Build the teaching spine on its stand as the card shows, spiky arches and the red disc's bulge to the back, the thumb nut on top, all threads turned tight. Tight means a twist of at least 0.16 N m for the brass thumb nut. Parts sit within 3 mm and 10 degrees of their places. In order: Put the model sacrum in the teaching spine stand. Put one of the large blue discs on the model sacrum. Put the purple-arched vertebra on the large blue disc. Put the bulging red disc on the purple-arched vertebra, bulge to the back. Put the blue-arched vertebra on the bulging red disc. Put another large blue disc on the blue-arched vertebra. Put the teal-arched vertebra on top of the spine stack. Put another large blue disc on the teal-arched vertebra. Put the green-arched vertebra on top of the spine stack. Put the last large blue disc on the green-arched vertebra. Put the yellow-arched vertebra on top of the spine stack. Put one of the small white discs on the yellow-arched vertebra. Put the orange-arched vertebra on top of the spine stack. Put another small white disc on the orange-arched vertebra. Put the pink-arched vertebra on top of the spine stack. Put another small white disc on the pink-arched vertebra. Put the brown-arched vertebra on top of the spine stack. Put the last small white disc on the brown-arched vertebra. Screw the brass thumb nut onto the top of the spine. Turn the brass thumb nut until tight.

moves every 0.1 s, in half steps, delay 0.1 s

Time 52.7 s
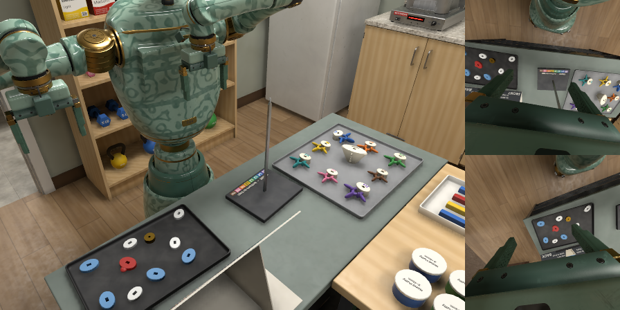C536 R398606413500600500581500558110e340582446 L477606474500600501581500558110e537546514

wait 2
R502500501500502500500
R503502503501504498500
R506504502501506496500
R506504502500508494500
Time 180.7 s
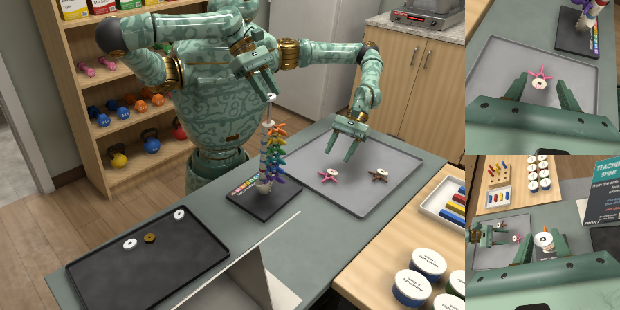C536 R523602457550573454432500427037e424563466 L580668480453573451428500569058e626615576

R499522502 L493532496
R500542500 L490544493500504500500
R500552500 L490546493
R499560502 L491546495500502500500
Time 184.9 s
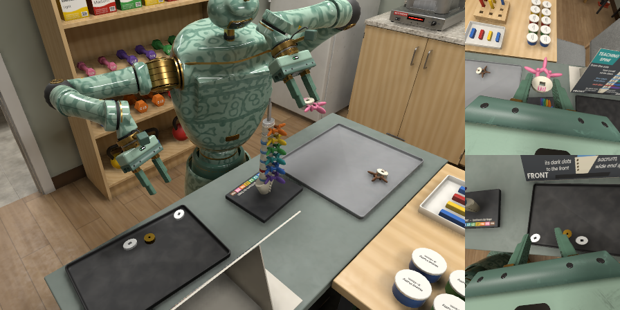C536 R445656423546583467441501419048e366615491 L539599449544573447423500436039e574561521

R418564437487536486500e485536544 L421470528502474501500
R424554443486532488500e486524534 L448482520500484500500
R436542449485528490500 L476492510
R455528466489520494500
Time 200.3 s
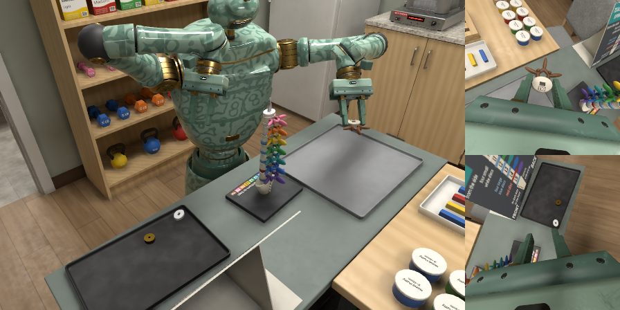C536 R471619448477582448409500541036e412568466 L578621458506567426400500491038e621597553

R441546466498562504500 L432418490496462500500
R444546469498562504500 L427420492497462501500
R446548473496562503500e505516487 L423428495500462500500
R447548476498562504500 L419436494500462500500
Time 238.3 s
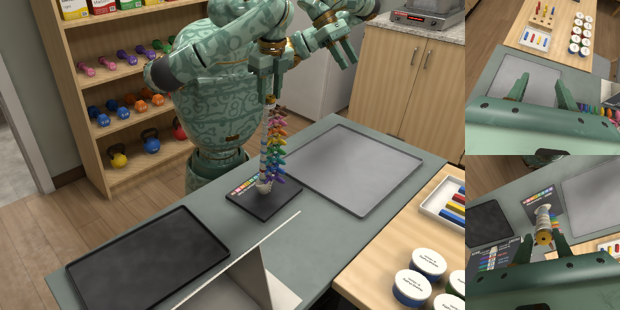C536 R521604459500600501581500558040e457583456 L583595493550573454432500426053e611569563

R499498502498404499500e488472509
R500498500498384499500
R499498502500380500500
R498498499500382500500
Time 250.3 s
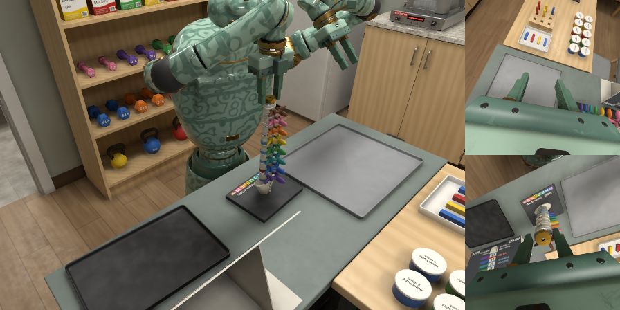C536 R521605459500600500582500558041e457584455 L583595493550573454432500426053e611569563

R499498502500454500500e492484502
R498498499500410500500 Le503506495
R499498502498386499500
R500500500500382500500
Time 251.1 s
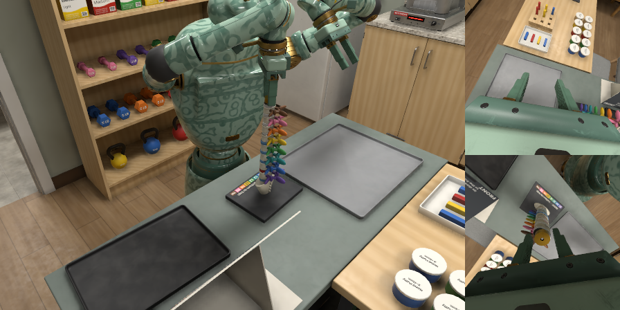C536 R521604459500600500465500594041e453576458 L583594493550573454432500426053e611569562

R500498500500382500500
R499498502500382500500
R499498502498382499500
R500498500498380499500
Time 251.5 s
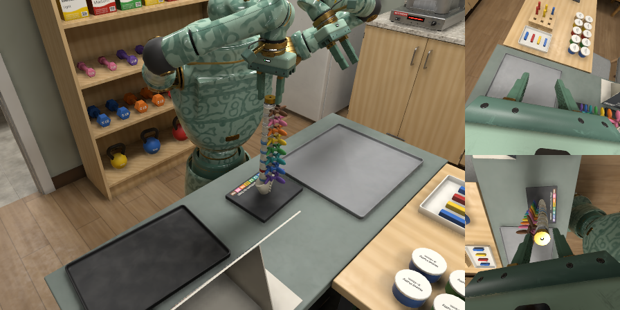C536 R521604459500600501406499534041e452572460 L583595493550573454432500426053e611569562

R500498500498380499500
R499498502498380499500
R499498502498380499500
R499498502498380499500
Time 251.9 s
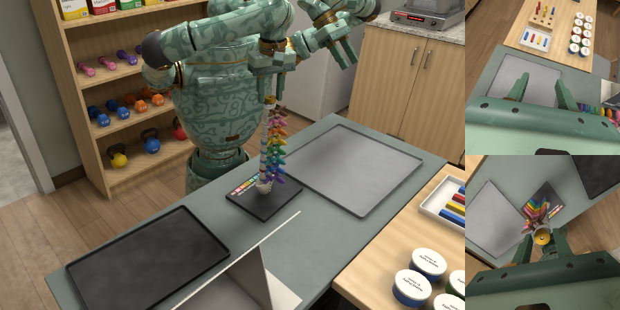C536 R521604458500600500414500450041e451570461 L583595493550573454432500426053e611569562

R502500501498382499500
R501498503498382499500
R499498502497380501500
R499498502499382502500
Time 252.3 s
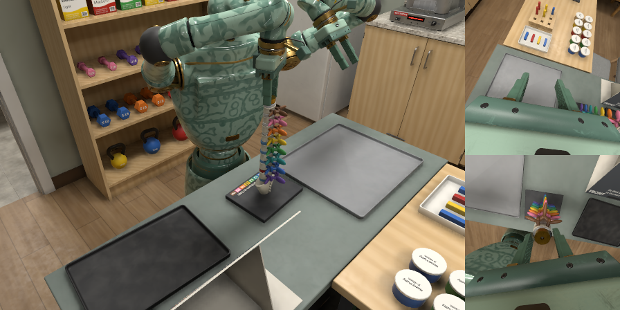C536 R521604459500600500483500401041e451567463 L583595493550573454432500426053e611569562

R499498502500382500500
R499498502500380500500e499504497
R499500502498380499500
R499500502498386499478
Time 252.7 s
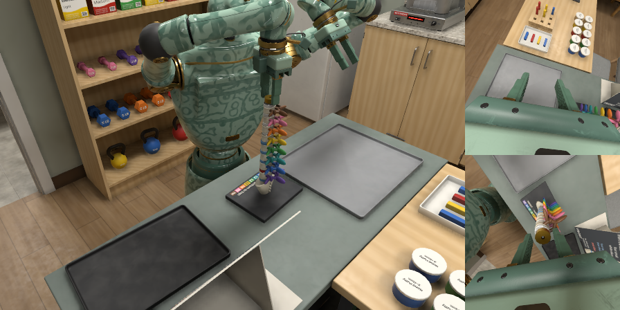C536 R521604459500600500564500423041e451567463 L583594493550573454432500426053e611569562

R499498502500424500500
hold
hold
R498498504500506500500
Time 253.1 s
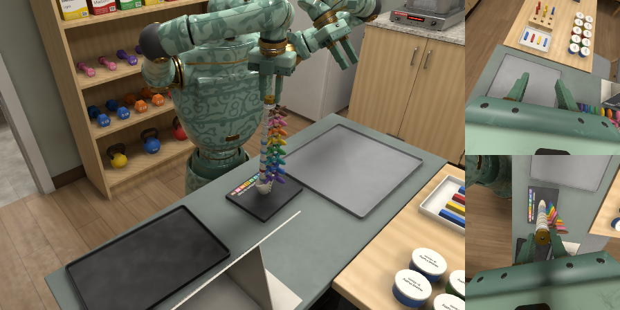C536 R522605459500600500591500459029e450567463 L583595493550573454432500426053e611569562

R498498504500540500500
R499498502500582500500
R499498502502606501500
R499498502502612501500
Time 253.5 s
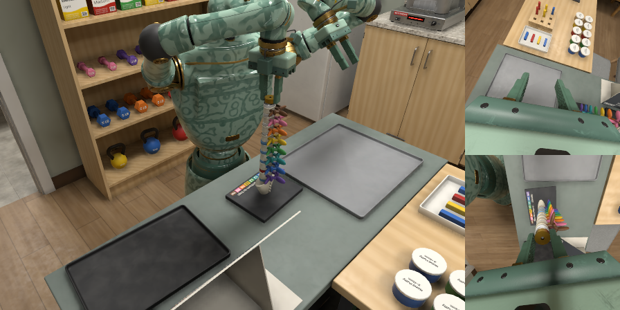C536 R522605459500600500569500428029e451567463 L583595493550573454432500426053e611569562

R499498502502612501500e499512493
R499498502500610500500
R497498501501612498500
R497498501503612499500
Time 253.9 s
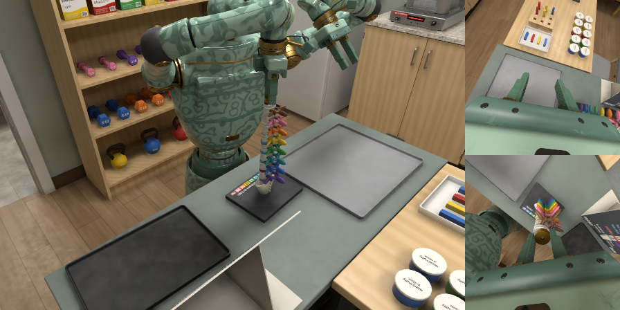C536 R522605459500600499495499400029e451569462 L583595493550573454432500426053e611569562

R497500501502610501500
R497500501502610501500
R497500501500610500500e505516491
R497500501500610500500
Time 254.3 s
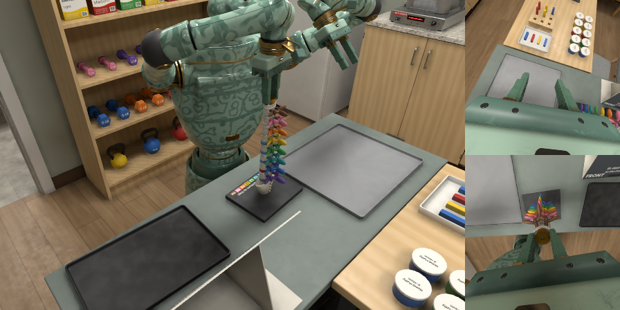C536 R522605458500600500424500435029e452571461 L583595493550573454432500426053e611569562

R497500501503610499500
R497500501501612498500
R497500501500610500500
R497500501500610500500
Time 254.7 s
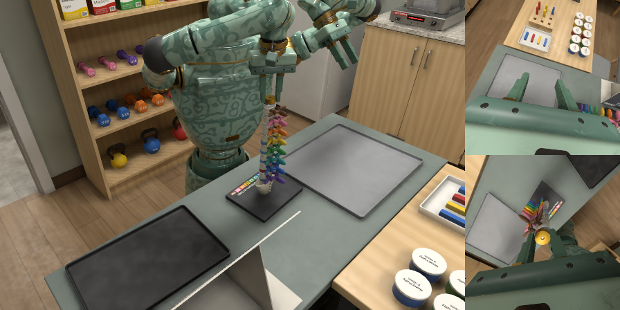C536 R522604458500600500400500510029e453574459 L583595493550573454432500426053e611569562

R497500501500596500500
R496500500502582501500
R495500502503574499500
R495500502500568500500e502516492
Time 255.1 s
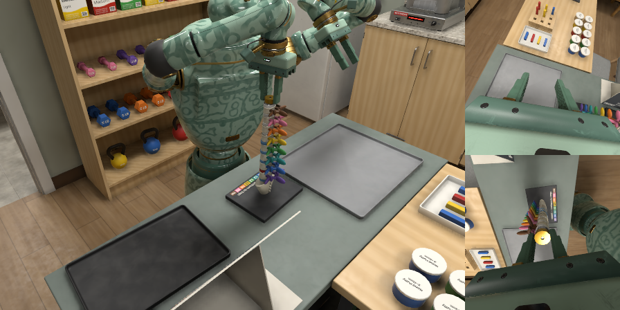C536 R522604458500600500428500570029e453576458 L583595493550573454432500426053e611569562

R496500503500544500500
R497500501500518500500
hold
hold
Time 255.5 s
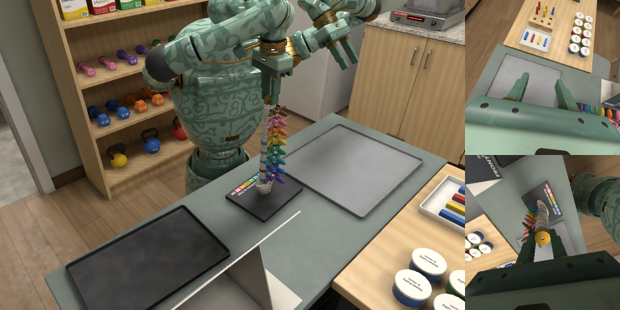C536 R521604458501600500449500586029e454578457 L583595493550573454432500426053e611569562

R496500503502520501500
R496500503502540501500
R496500503502548501500e497498501
R496500503500546500500
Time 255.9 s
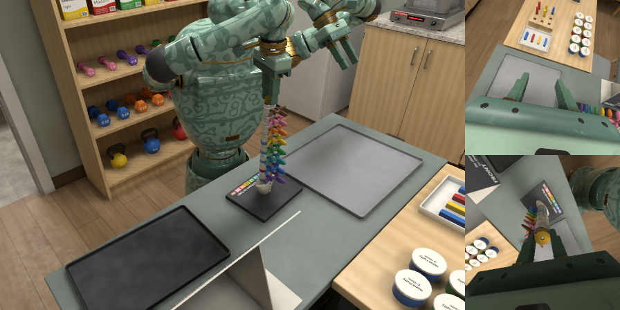C536 R521604458500600500466500594029e454578457 L583595493550573454432500426053e611569562

R496500503500530500500
hold
hold
R496500503502514501500
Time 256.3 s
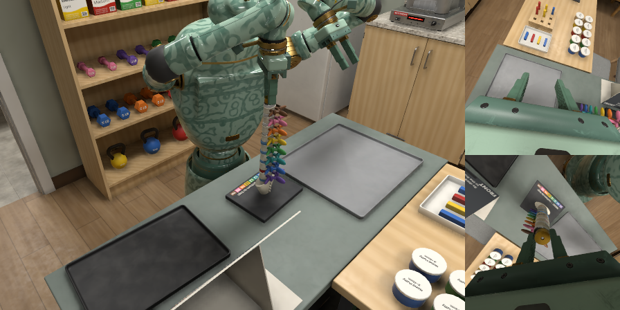C536 R521604459501600500483500599029e454578457 L583595493550573454432500426053e611569562

R496500503502526501500
R496500503502520501500
hold
hold
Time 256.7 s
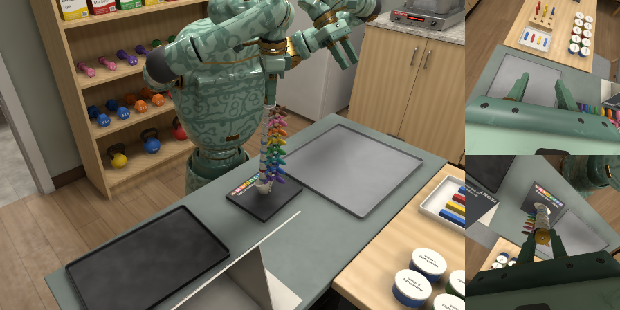C536 R521604459500600500495500600029e454578457 L583595493550573454432500426053e611569562

R496500503500500500521
hold
R497500501
hold
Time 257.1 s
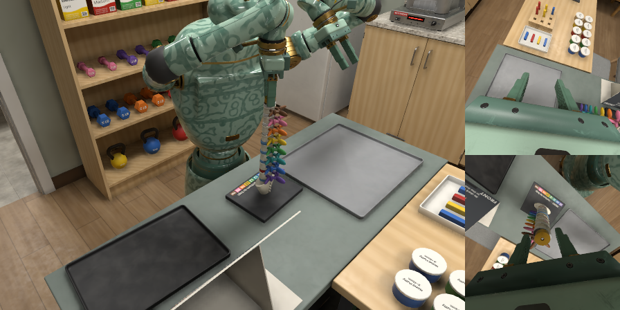C536 R521605459501600500495500600050e454578457 L583594493550573454432500426053e611569562

R500496500
R499480502
R498460504
R491448509e496454525
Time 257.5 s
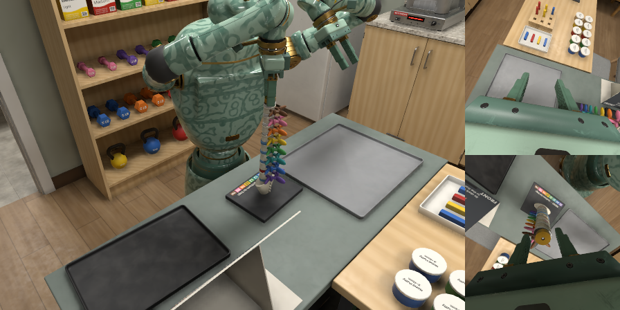C536 R521602458500600500495500600050e454575459 L583595493550573454432500426053e611569562

R480446516e486450526
R464450528e467454523
R451460539e456466515
R440470547e446478507
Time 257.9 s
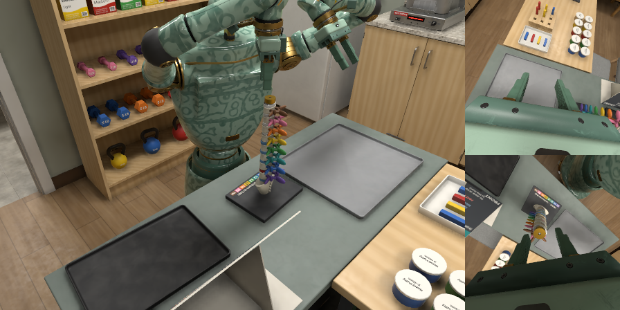C536 R516592463500600500495500600050e448566463 L583595493550573454432500426053e611569562

R436478551
R442484548
R454488539502500501500e459488508
R472492521e473488508
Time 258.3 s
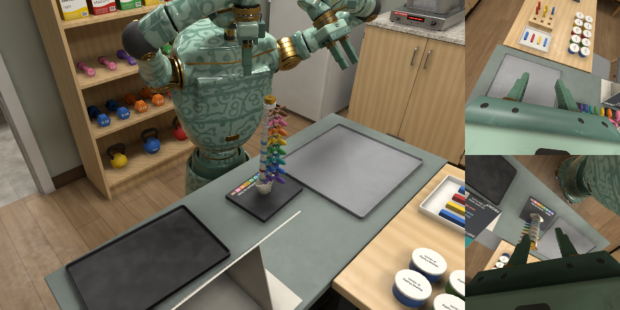C536 R504588472501600499495501600050e438564464 L583594493550573454432500426053e611569562

R488496509
hold
hold
hold
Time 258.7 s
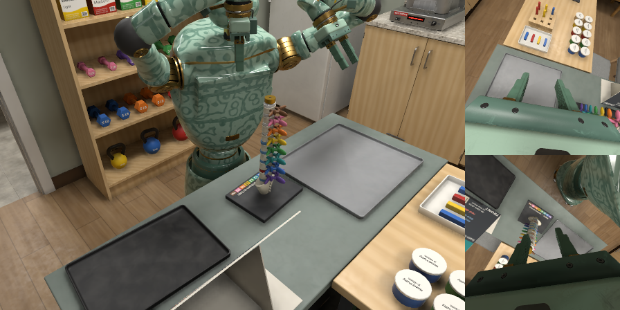C536 R501587474500600500495500600050e436563464 L583595493550573454432500426053e611569562

hold
hold
hold
hold
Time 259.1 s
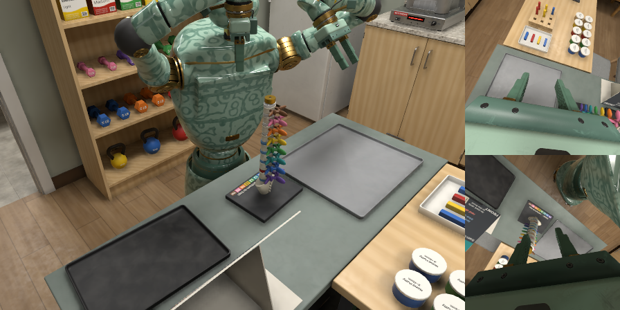C536 R501587474500600500495500600050e436563464 L583594493550573454432500426053e611569562

hold
hold
hold
hold
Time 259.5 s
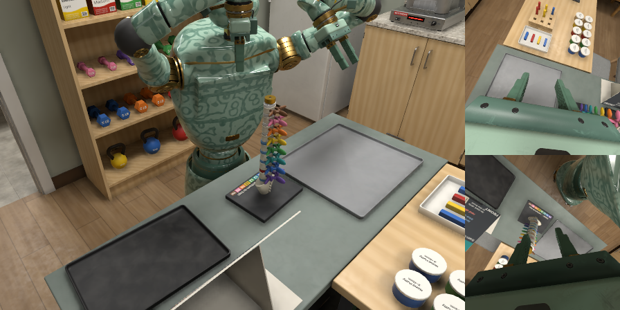C536 R501587474500600500495500600050e436563464 L583594493550573454432500426053e611569562

done
